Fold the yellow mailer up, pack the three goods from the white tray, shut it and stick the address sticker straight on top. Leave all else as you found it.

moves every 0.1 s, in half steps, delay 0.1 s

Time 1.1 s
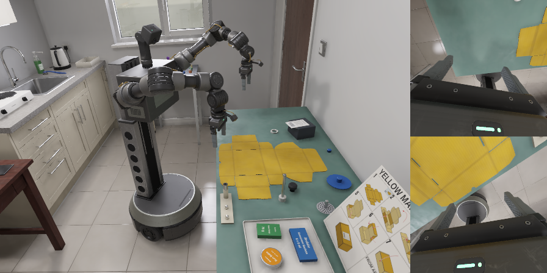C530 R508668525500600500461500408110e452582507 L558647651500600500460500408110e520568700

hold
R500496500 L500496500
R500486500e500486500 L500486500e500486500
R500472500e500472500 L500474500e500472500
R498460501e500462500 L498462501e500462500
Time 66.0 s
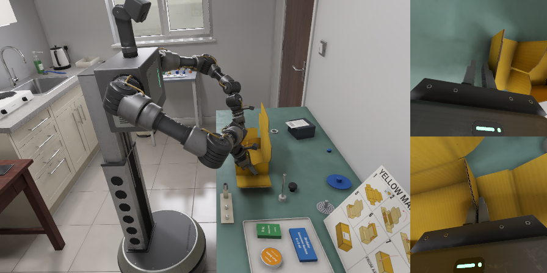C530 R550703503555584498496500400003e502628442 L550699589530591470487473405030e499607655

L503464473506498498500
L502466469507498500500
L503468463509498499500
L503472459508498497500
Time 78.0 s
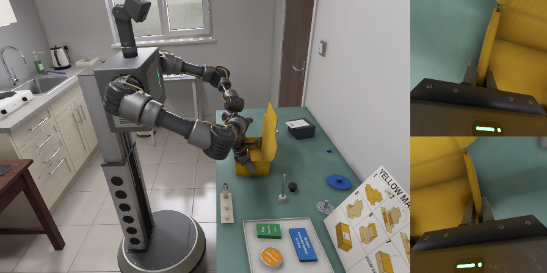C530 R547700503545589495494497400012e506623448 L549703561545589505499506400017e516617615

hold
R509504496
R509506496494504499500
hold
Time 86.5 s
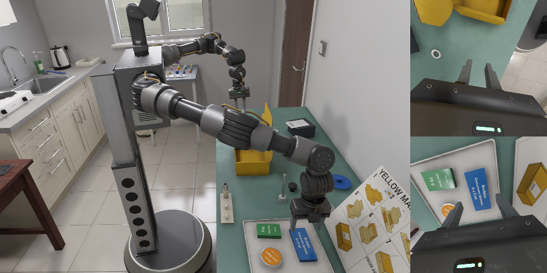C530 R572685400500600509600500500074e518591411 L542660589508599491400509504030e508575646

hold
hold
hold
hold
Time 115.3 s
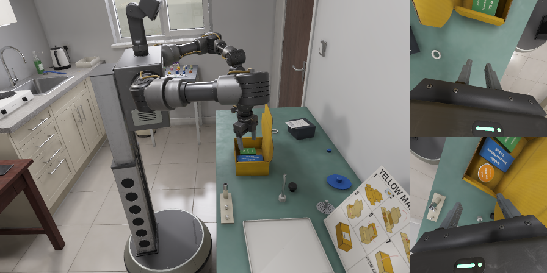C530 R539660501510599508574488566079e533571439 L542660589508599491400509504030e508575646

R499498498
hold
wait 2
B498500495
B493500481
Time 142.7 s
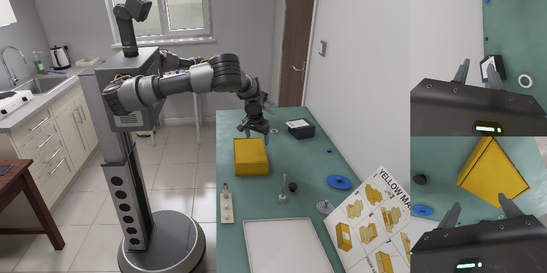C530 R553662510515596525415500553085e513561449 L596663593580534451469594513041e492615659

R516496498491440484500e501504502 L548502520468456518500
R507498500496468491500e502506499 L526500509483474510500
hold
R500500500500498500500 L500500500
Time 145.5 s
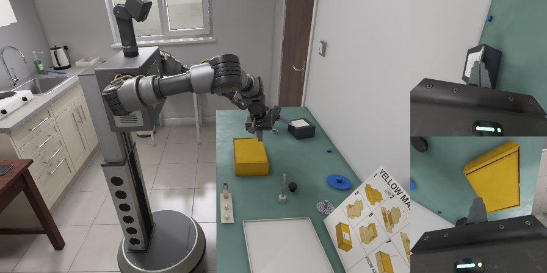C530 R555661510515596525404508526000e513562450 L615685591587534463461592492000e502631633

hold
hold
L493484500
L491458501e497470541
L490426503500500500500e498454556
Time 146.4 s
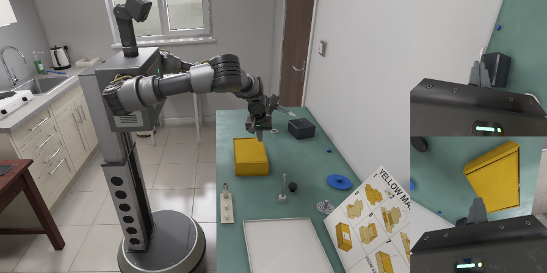C530 R555661510515596525404508526000e513562450 L608663588586535462460591493000e500618649

L426478435499508506500
L420494427499510506500
L420498427499510506500
L420500427499510506500
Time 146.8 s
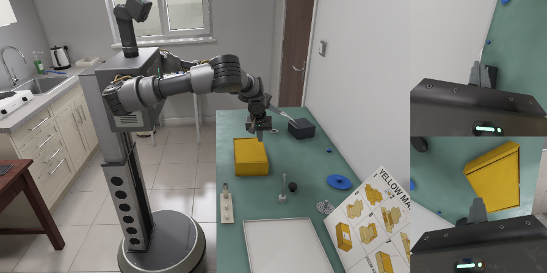C530 R555661510515596525404508526000e513562449 L592660574582538457455589495000e496618653

L420500429499508506500
L419500428499508506500e499508496
L418500426501510504500e503508490
L420498427500510503500e503512488
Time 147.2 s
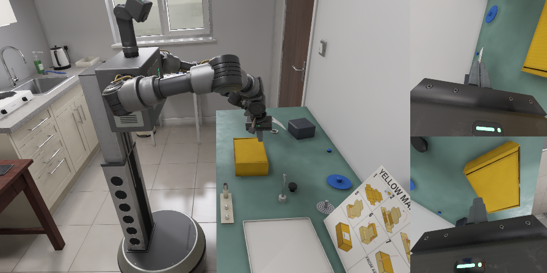C530 R555661510515596525404508526000e513562449 L574660559577541452452588498000e496620653

L418500426499510506500
L420498427499510506500
L422498428499510506500
L419502428499508506500
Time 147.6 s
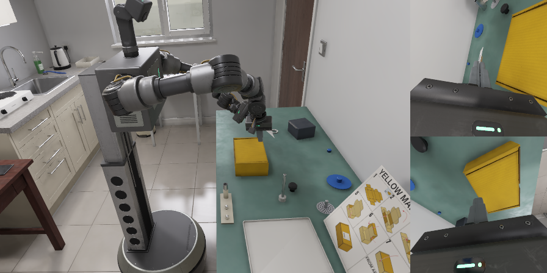C530 R555661510515596525404508526000e513562450 L558660546573544447449586501000e497623649

L421504431499508506500
L439516445500508503500
L458528461500506503500e496532473
L479520481e497518485
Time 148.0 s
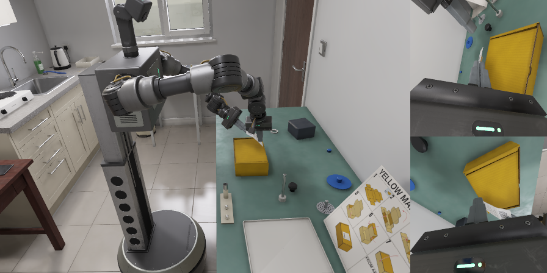C530 R555661510515596525404508526000e513562450 L542663532568546443446584504000e497632641

L494506495e498506494
Le499502498
hold
L500502500
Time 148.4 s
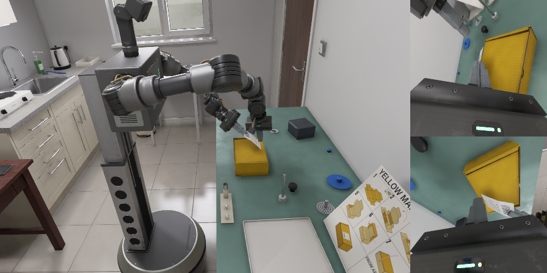C530 R555661510515596525404508526000e513562450 L541664531568546442446584504000e497633640

L500516500
R500502503 L500530503
R504512519499496498500 L497536502
R507522537498492497500 L496534501
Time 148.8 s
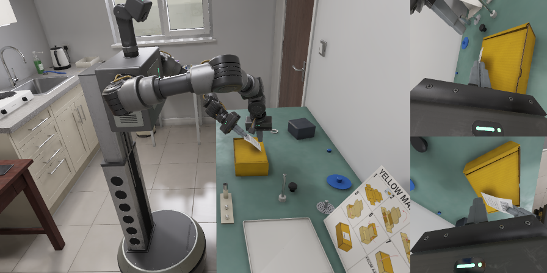C530 R556662512515596525404509525000e514563451 L541670532567546442446584504000e494636640

R509532550498488497500 L490534503
R510536555498486497500 L484532502
R511536556499486496500 L484534502e485520496
R510534555499488496500 L486534500
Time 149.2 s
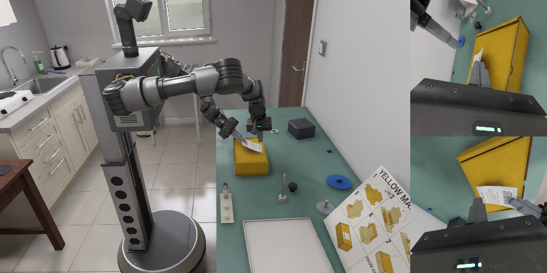C530 R558670523515596525402511515000e516569463 L538677532567546442446584504000e491641639

R509540550498488497500 L487532499
R507546544498488497500 L488530501
R505552531e502554530 L494518502
R502552516500496497500e502554513
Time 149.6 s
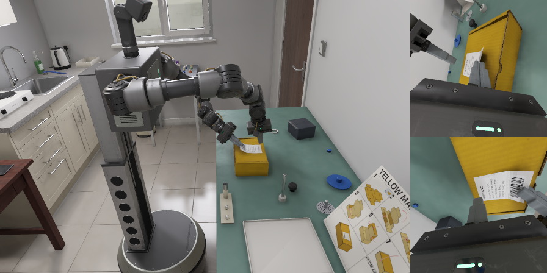C530 R560680532515596524401513508000e517579473 L536683532568546442446584503000e488644638

R501544504
R500532500
R500514500
R500508500
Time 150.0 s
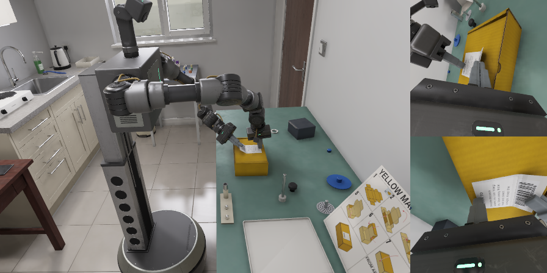C530 R560686533515596525401514507000e517585475 L536683532568546443446584504000e488644638

hold
hold
L500500500500500500514
hold
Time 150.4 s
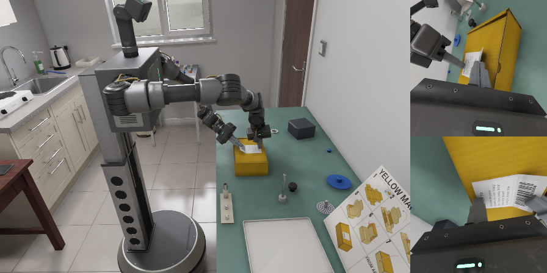C530 R560686533515596525401514507000e517585475 L536683532568546443446584503003e488644638

hold
hold
L491498511500500503500
L479492532499502506500
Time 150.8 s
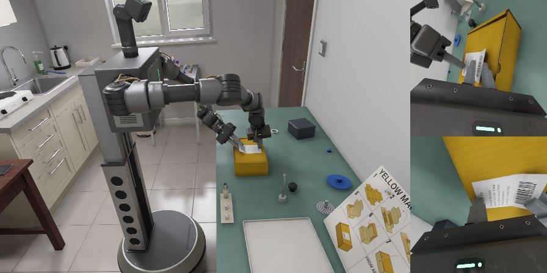C530 R560686533516596525401514507000e517585475 L535683533567546442445584503014e487644639

L486492549498504514500
L515496558497506527500
L530508555497506530500e531416547
L525528539499504523500
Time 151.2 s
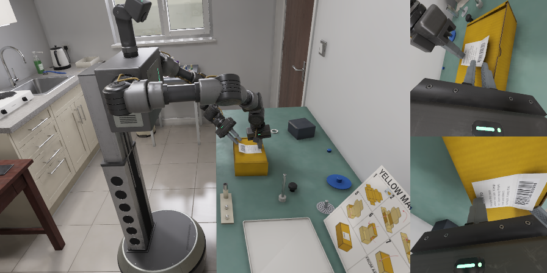C530 R560686533516596525401514507000e517585475 L536682544558555439434575504014e490631651

R490508500 L512532521
R473508500500500503500 L504520509501500504500
R457510501500500507500
R452510505500500507500 L506516508
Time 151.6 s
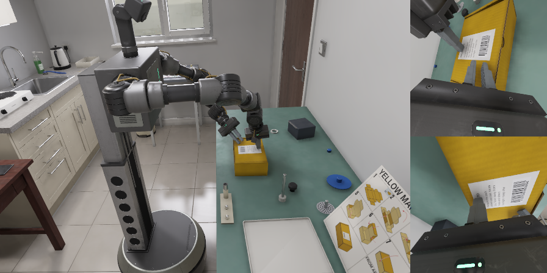C530 R556686533515596525401514507000e517584473 L537684545554556438430571503013e490629652

R449510504500500507500
R446510504500500510500
R448510503500500510500
R449508504
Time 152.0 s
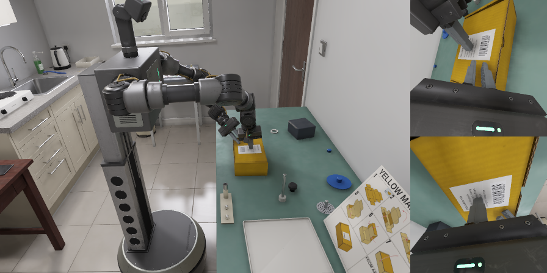C530 R546686534512596525401510507000e517583470 L537684545554556437430571503013e490630652

R449508504500498507500
R449508504500498510500
R461508504
hold
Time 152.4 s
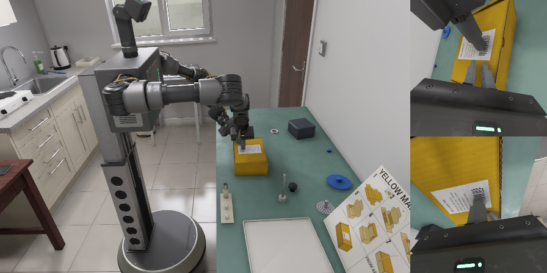C530 R537687534508596525400506507000e517583469 L537684546554556437430571503013e490630652

hold
hold
R500480500500500503535 L506486508506500501522
R500454493 L508454514
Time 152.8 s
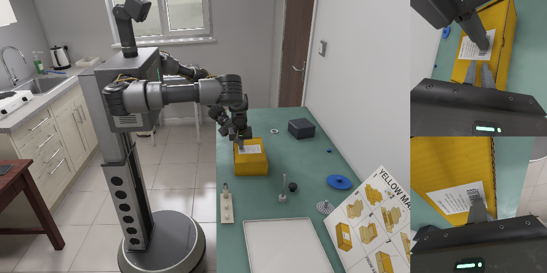C530 R536685534507597525400505506000e517582469 L537683546554557438430571504014e490628652

R506434471 L509430533503498505500
R508432445501500502500 L505428558504496509500
R510442424 L504440578505496511500e490416554
R511454416501500504500 L509456592505496511500e476420556
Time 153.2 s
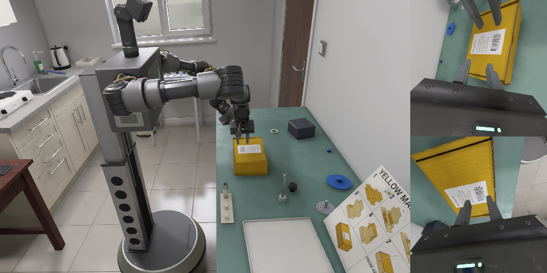C530 R537672524506596526400505507035e516571457 L539669558552562441426567505035e491614661

R513458412 L513464601507496513500
R514460414501500504500 L512466602506496515500
R512460413e476462429 L509466592507496513500
R510460411498500504500 L506470577504498509500
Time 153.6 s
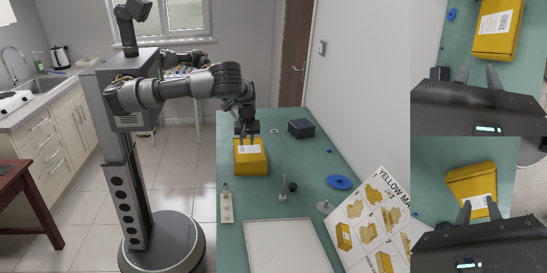C530 R540663505504596526400502507035e511563440 L542662579548569446420560505035e483600673

R510464424 L503484542502498506500
R509472437500500503500
R508484463 L503500500
R503496488
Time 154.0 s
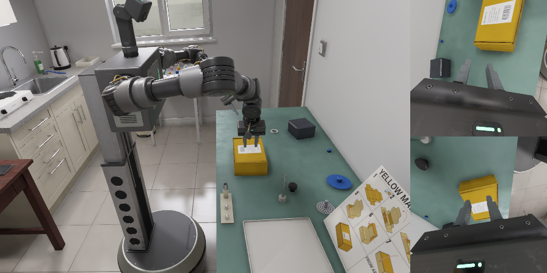C530 R541657492502597526400500507035e506558431 L542660584546571447418557505035e480597675

hold
hold
hold
L500500500
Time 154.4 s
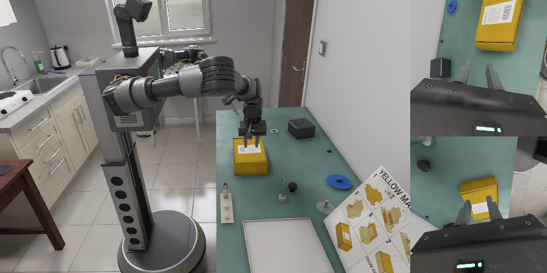C530 R541657492502597526400500507035e506558431 L542660584547571447418557505035e480597675

hold
hold
hold
hold
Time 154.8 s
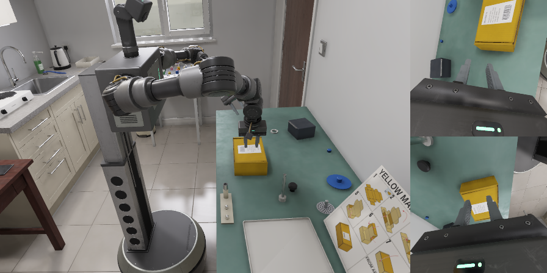C530 R541657492502597526400500507035e506558431 L543660584547571447418557505035e480597675

hold
hold
hold
hold
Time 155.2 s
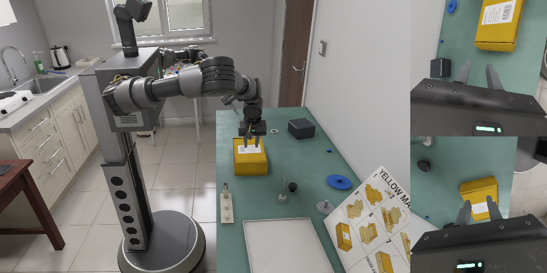C530 R541657492502597526400500507035e506558431 L543660584547571447418557505035e480597675

hold
hold
hold
hold
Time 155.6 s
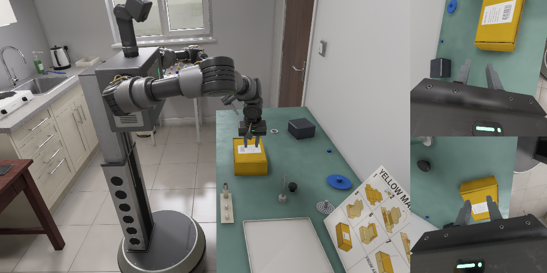C530 R541657492502597526400500507035e506558431 L543660584547571447418557505035e480597675

done
